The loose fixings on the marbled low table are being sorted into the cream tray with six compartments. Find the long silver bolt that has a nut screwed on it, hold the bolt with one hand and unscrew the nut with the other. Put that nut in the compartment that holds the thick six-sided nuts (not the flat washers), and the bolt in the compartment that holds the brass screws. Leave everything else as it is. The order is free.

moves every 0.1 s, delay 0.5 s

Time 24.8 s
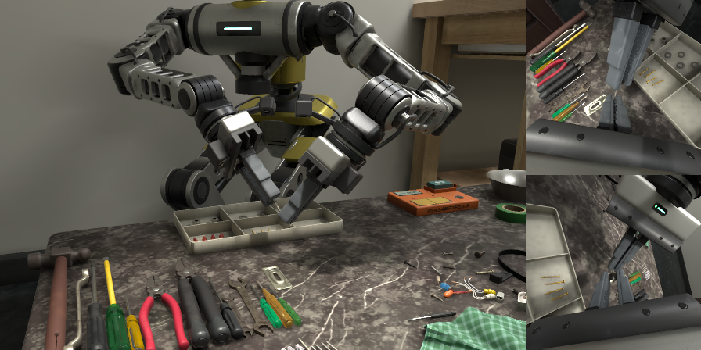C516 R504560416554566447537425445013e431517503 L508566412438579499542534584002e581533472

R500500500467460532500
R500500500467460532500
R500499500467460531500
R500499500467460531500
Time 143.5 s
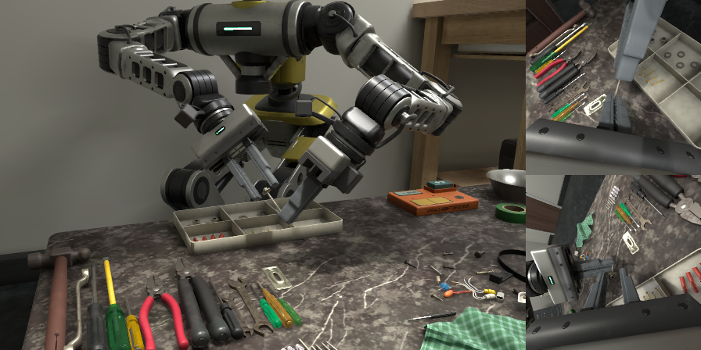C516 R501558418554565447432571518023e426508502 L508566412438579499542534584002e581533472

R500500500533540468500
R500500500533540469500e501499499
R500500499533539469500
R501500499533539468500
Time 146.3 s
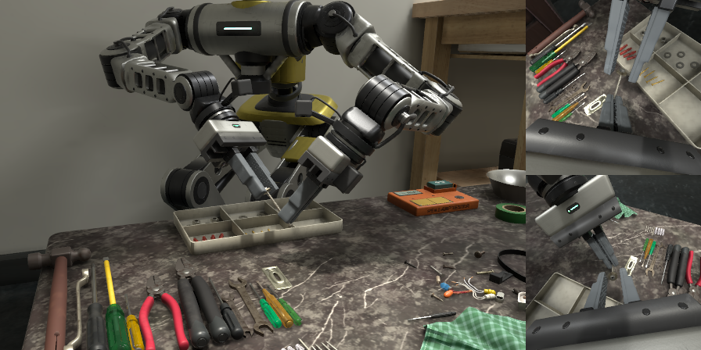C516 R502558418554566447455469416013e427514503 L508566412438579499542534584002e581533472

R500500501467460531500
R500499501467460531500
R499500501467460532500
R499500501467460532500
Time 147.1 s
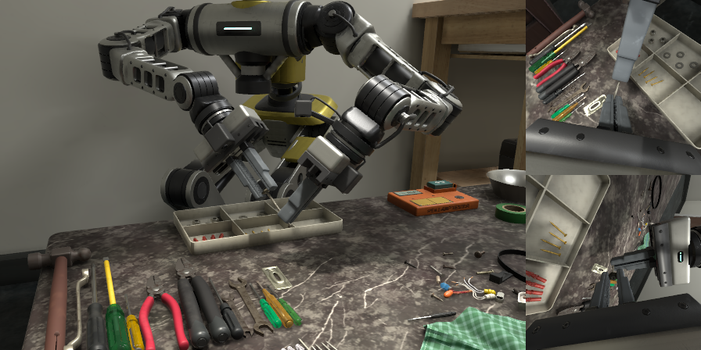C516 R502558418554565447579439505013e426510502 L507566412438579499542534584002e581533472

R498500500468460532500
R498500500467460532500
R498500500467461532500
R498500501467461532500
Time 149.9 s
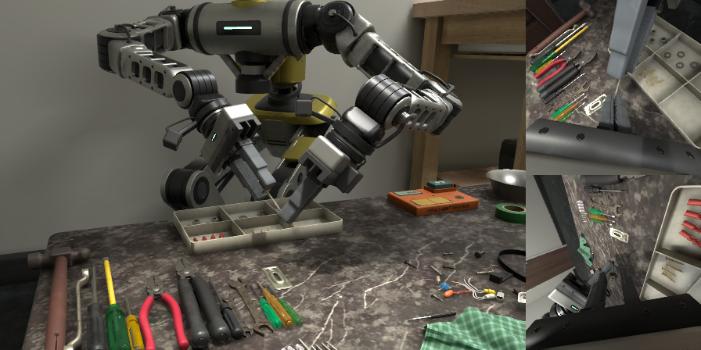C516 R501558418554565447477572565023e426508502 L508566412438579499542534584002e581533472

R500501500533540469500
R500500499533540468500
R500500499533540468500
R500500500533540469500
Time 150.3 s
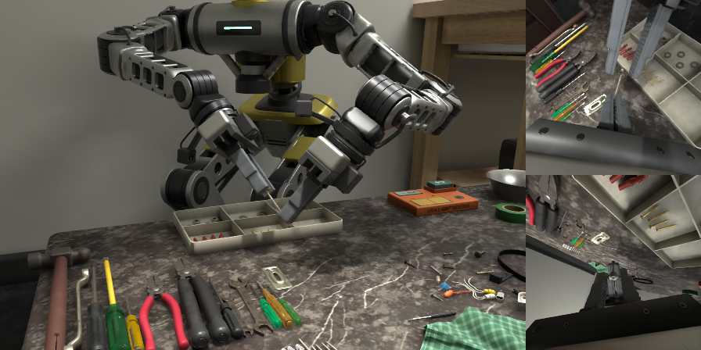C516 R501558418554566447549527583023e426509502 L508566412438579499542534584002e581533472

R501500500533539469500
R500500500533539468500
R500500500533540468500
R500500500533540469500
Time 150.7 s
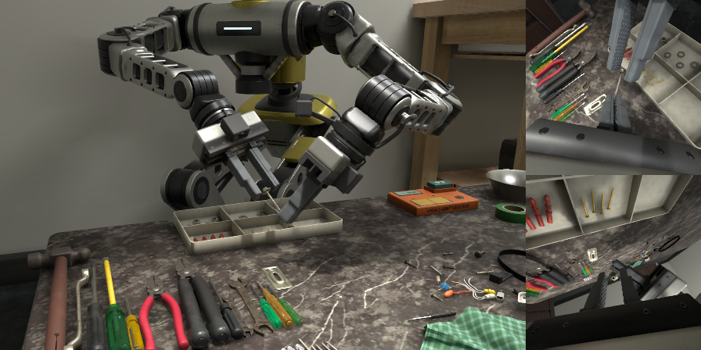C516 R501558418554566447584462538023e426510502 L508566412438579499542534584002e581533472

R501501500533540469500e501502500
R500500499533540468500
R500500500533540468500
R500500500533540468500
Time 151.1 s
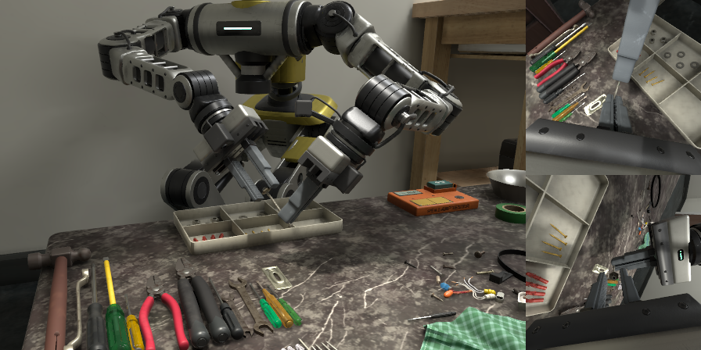C516 R501558418554565447557425465023e426512502 L508566412438579499542534584002e581533472

R501501500531537471500
R500500500520523481500
hold
R500500500501501499500
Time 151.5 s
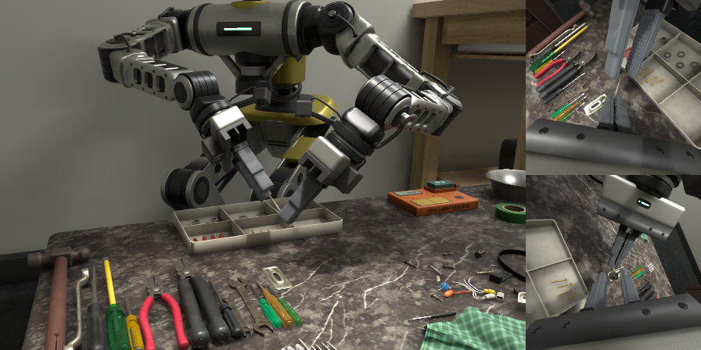C516 R501558418554565447487444418023e426513503 L508566412438579499542534584002e581533472

hold
R500500500498498502477
R500500500486484513500
R500500500474469525500
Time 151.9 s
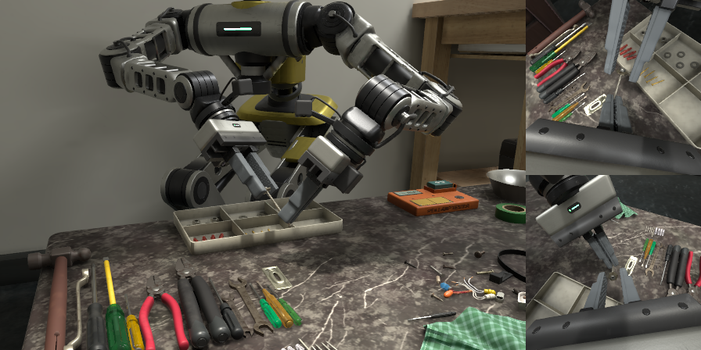C516 R501558418554565447439487422023e427515503 L508566412438579499542534584002e581533472

R500500500468462531500
R500500500467460531500
R500499500467460531500
R500499501467460532500
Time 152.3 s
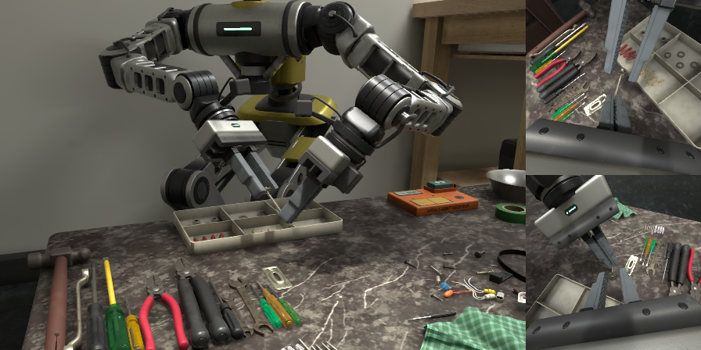C516 R501558418554566447442483420023e427515503 L508566412438579499542534584002e581533472

R500500501467460532500
R500500501467460532500
R500500501467460532500
R499500501467460531500
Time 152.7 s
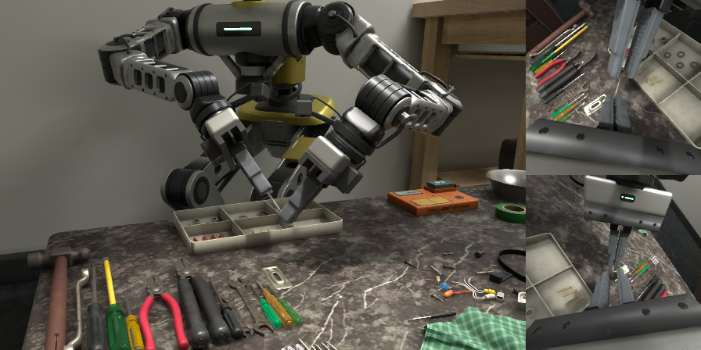C516 R501558418554565447508433426013e426513503 L508566412438579499542534584002e581533472

R499500501467460531500
R499500501467460532500
R499500501467461532500
R499500500467461532500
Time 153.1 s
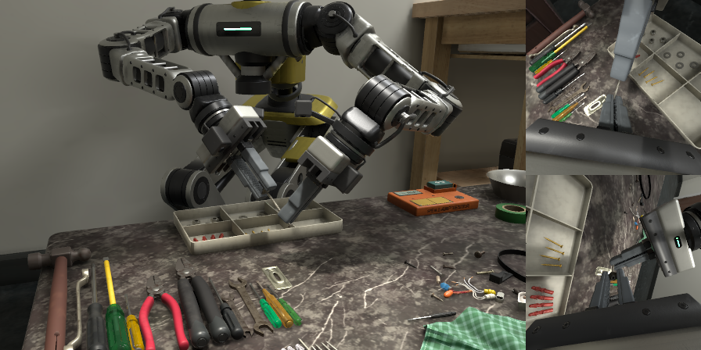C516 R501558418554566447571431486013e426511502 L507566412438579499542534584002e581533472

R499500500467460532500
R498500501468460532500
R498500501467460532500
R498500500467460532500
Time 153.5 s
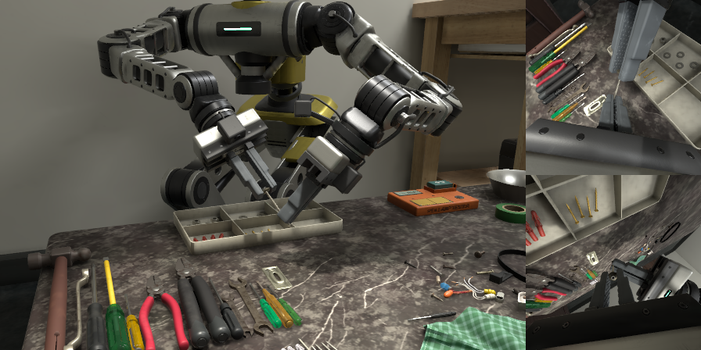C516 R501558418554565447580480556013e426509502 L507566412438579499542534584002e581533472

R498500500467461532500
R498499500467461532500
R498499500467460532500
R498499500467460532500
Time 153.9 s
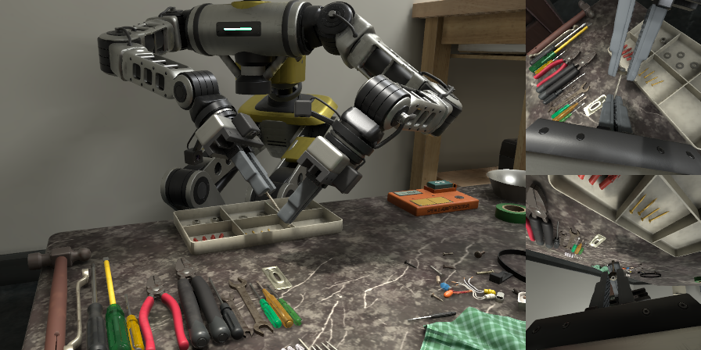C516 R501558418554565447530544585013e426508502 L507566412438579499542534584002e581533472

R498499500467461532500
R498499500467461532500
R498499500467460532500
R499499500469463530500
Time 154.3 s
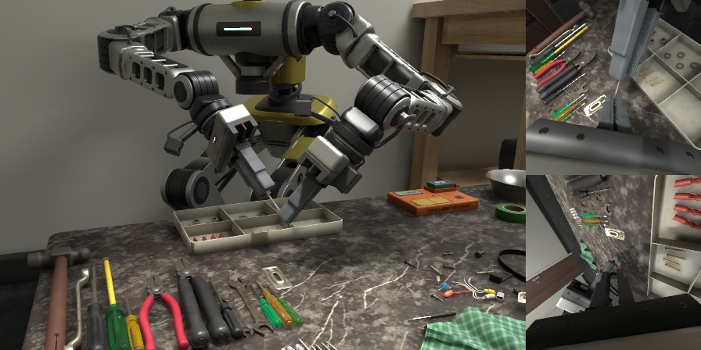C516 R501558418554565447457576550013e426508502 L507566412438579499542534584002e581533472

R499499500480477519500
hold
R499499500499498501500
hold
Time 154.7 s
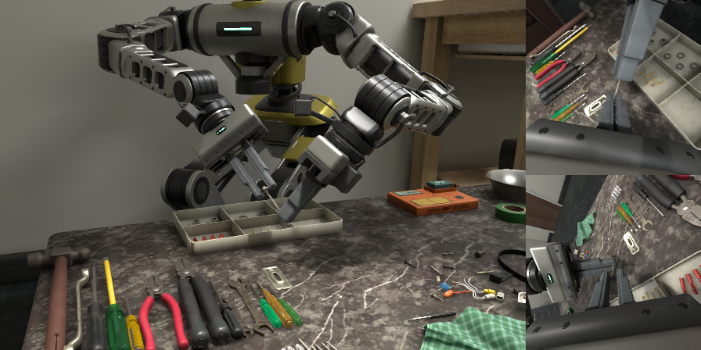C516 R501558419554566447417551478013e426507502 L507566412438578499542534584002e581533472

hold
R499499500514517487510
R499499500527534474500
R499499500533540468500
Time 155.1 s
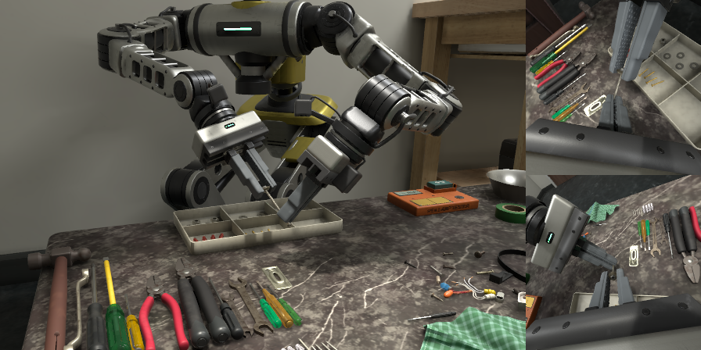C516 R501558419554566447419522445013e426507502 L507566412438578499542534584002e581533472

R500500500533540468500e500499500
R500500500534540468500
R501500500533540468500
R500501500533540468500
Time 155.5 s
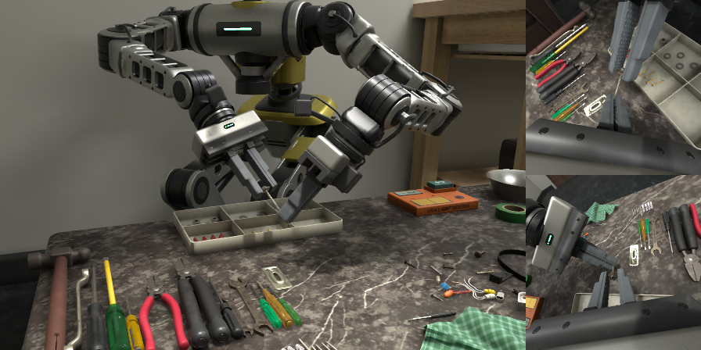C516 R501558418554566447416538462023e426507502 L508566412438579499542534584002e581533472

R500501500533540468500
R500500500533540468500
R500500500533540469500
R500500500533539468500e501500499
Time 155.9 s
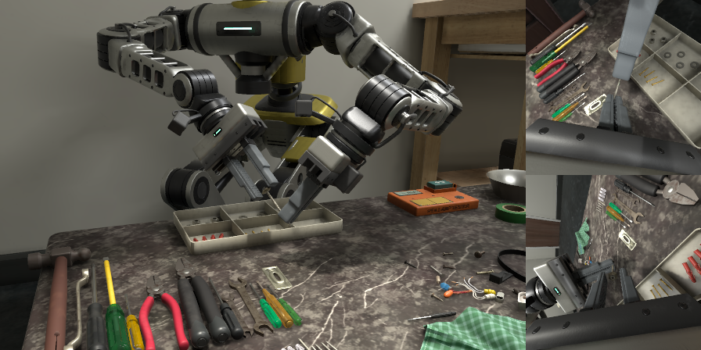C516 R501558418554566447444575536023e426507502 L508566412438579499542534584002e581533472

R500500500533540468500
R500500500533540468500
R500500500533540469500
R500500500534540468500
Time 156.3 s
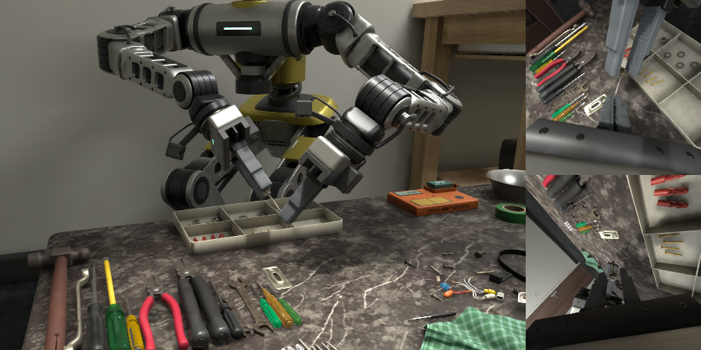C516 R501558418554565447515555582023e426508502 L508566412438579499542534584002e581533472

R501500500533540468500
R500501499533540468500
R500500499533540468500
R500500500533540469500
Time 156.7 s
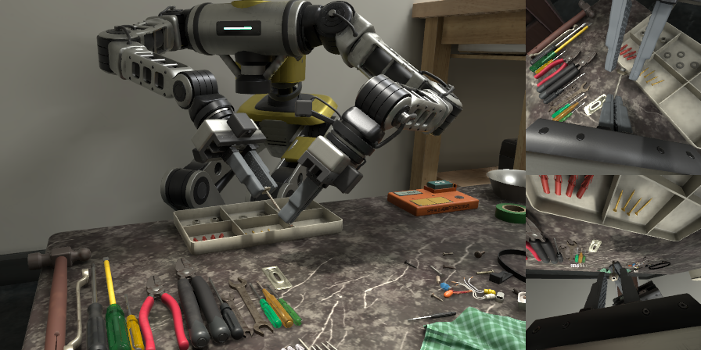C516 R501558419554565447574494567023e426508502 L508566412438579499542534584002e581533472

R500500500533539469500
R501500500533540468500e501502500
R500501500533540468500
R501500500533540468500
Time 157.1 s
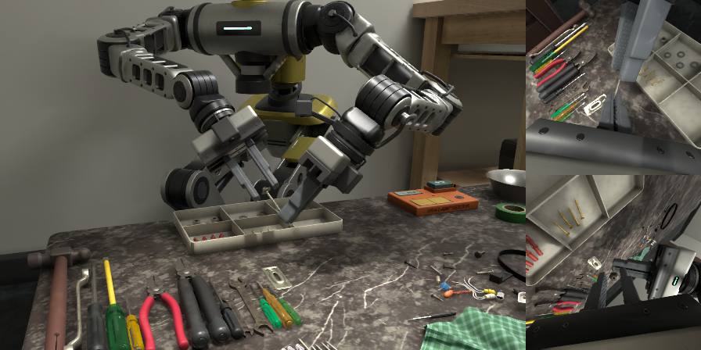C516 R501558418554565447578437501023e426510502 L508566412438579499542534584002e581533472

R500501500534540468500
R500500500534540468500
R500500500531537471500
R500500500519523482500
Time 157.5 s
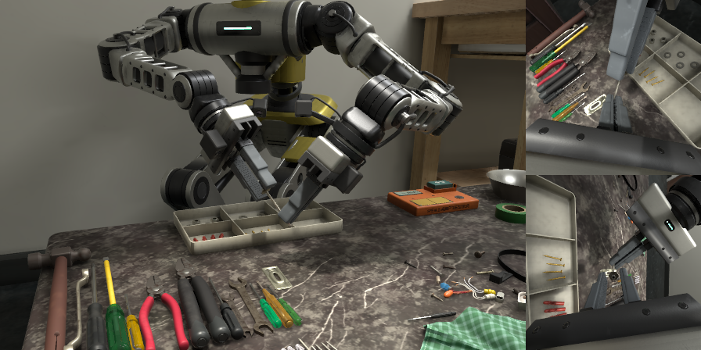C516 R501558418554566447523428435023e426512503 L508566412438579499542534584002e581533472

R501500500507509493500
hold
R500500500
R500500500498497502477
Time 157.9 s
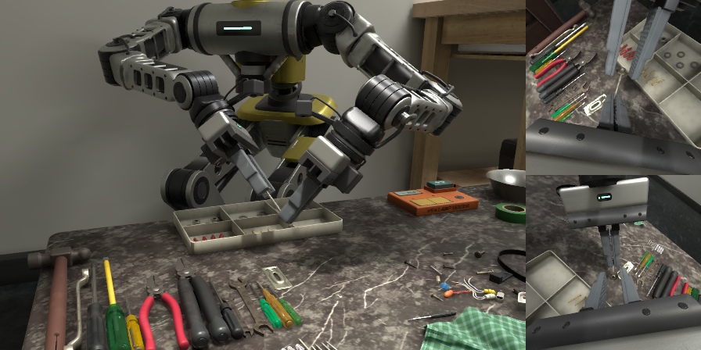C516 R501558418554566447452473417023e427515503 L508566412438579499542534584002e581533472

R500500500486483513500
R500500500474468525500
R500500500468462531500
R500500500467461532500
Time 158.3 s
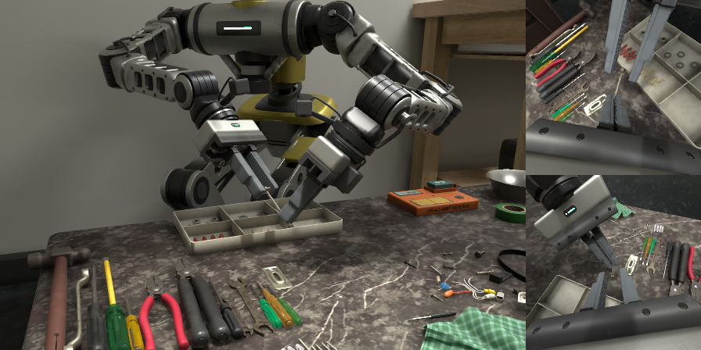C516 R501558418554566447438488423023e427515503 L508566412438579499542534584002e581533472

R500499500467460532500
R500500500467460531500
R499500500467460531500
R499500501467460532500
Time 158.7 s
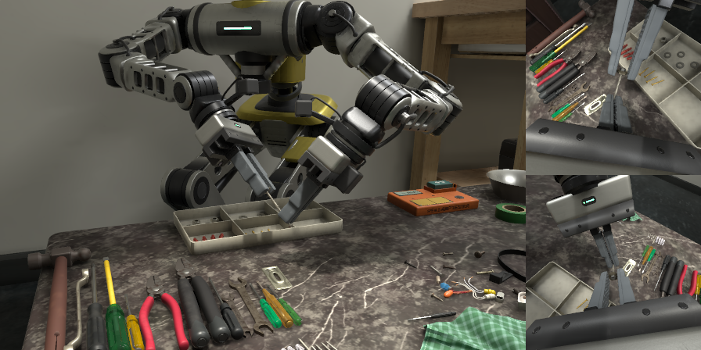C516 R501558418554566447470456415015e427513503 L508566412438579499542534584002e581533472

R500499501467460532500
R500500500467460532500
R500500500467460532500
R499500500467460532500
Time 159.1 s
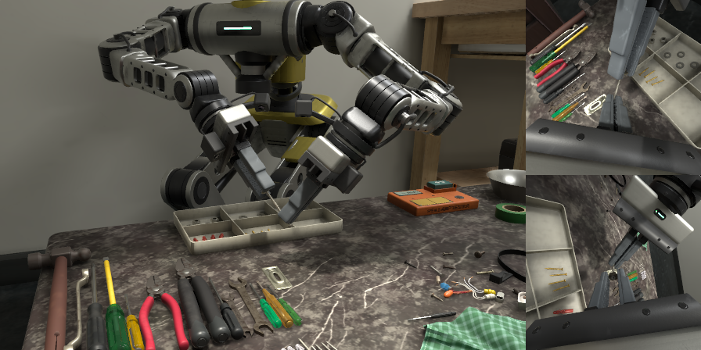C516 R501558418554565447543424450015e426511502 L508566412438579499542534584002e581533472

R499500500467460532500
R499500500467460531500
R500500500467460531500
R499500500467460532500
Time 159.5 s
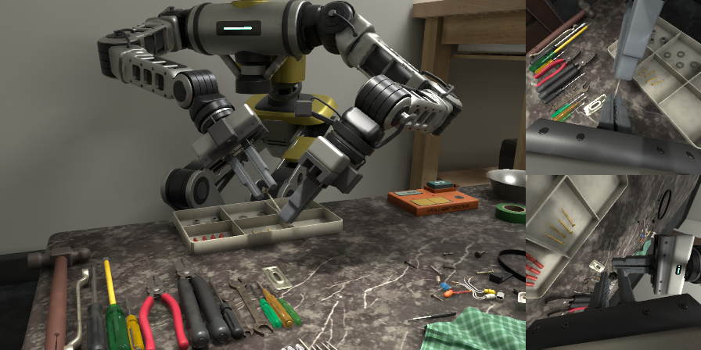C516 R501558418554566447584450523015e426509502 L508566412439579499542534584002e581533472

R500500500466460532500
R500500500466460532500
R500499500467460532500
R500499501467460532500
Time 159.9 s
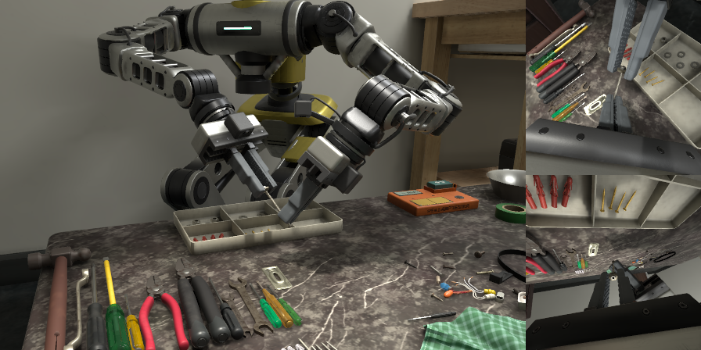C516 R501558418554566447561512578015e426509502 L508566412439579499542534584002e581533472

R500500501467460532500
R499500500467460531500
R500500500467460531500
R500500500467460532500
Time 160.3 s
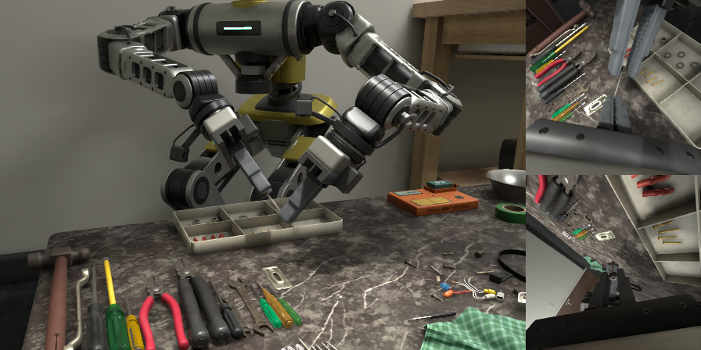C516 R501558418554566447493566574015e426508502 L508566412438579499542534584002e581533472

R500500500467460532500
R500500500469463530500
R500500500480477519500
R500499500493491507500
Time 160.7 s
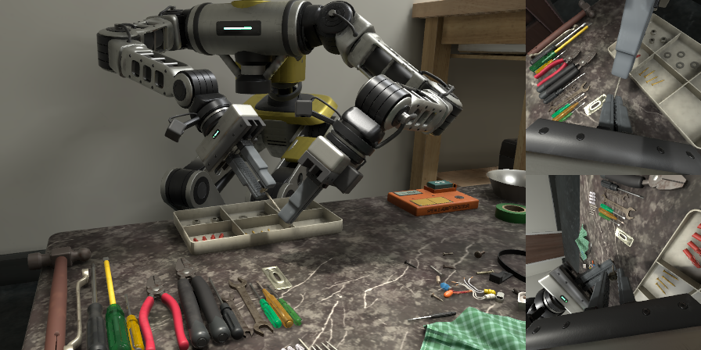C516 R501558419554565447430570515015e426507502 L508566412438579499542534584002e581533472

R500500500499498501500
hold
R500500501
R498497502
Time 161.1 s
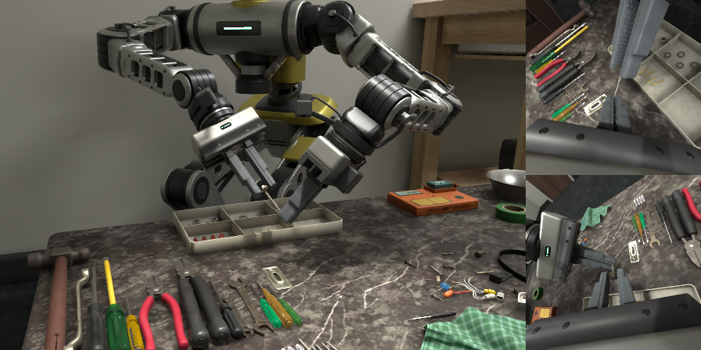C516 R501558419553566447418525449015e426506502 L508566412438579499542534584002e581533472

R495496505501501501500
R488498512505502504500
R480502521510504508500
R472512531517508514500
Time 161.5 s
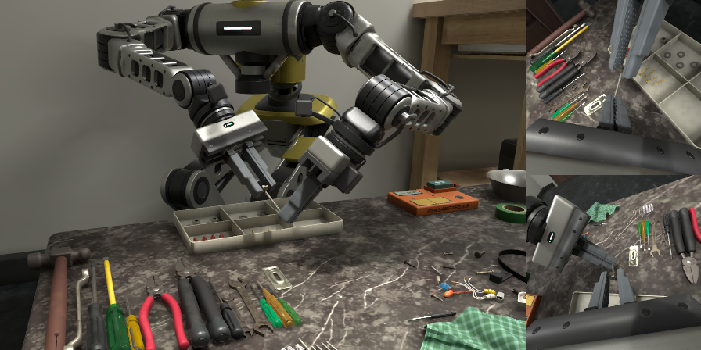C516 R501558419554566447419522445015e426507502 L508566412438579499542534584002e581533472

R465521538523512520500
R461527542525514523500e506477498 Le500501500
R463528542524513522500
R469526535518510517500
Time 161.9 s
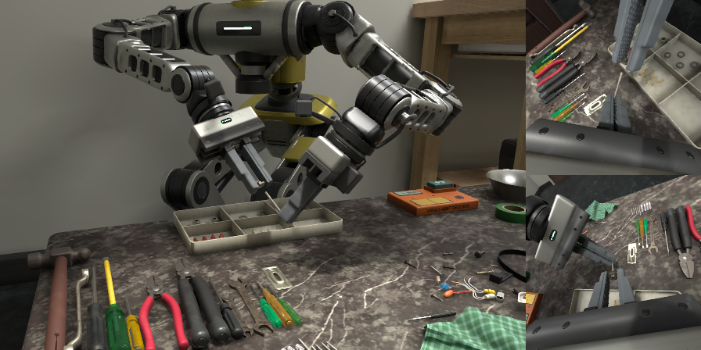C516 R497557422550570449417521448015e421502502 L508566412438579499542534584002e581533472

R477523526512507512500
R486517517506504506500
R493511510
hold
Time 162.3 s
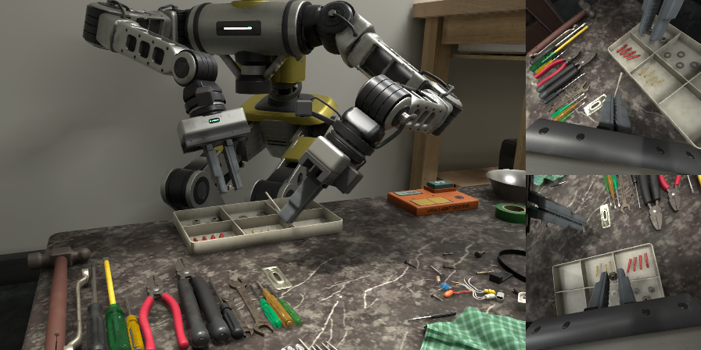C516 R483566439520593469406510469015e421493502 L508566412438579499542534584002e581533472

hold
R500500500
hold
R500501500
